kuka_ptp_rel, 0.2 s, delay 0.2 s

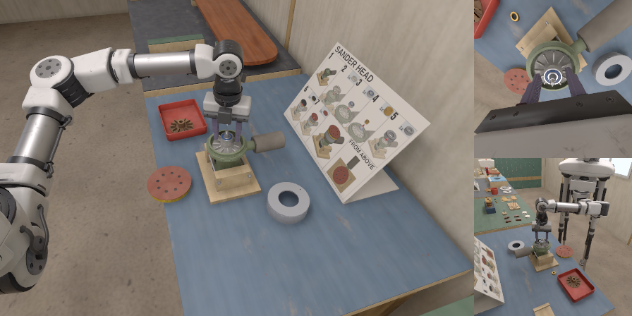R joints -30 105 83 94 75 96 -81, 737 -166 957, 1 1 -100, 26 -97 -1, 47. Torso joints 560. Base. Camera 184 -419 1512, 64 26 -73, 40 -92 3

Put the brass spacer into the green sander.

PTP_REL {A1 0.24, A2 1.78, A3 -1.52, A4 -2.45, A5 -1.61, A6 2.04, A7 1.44}
